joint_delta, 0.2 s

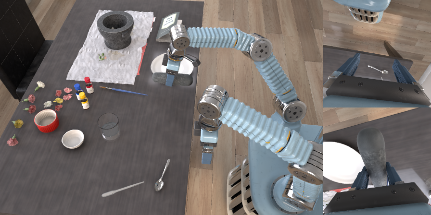R joints -13 29 7 57 -26 91 19, 591 -177 81, 17 0 -98, 4 100 0, 49. L joints -23 9 0 71 -19 108 19, 425 203 161, 0 0 -100, 0 100 0, 94. Torso joints 242. Camera 465 786 1046, 11 -63 -77, -99 -13 -3

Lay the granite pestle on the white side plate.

R568499507459515514346490 L500500500501500500500500
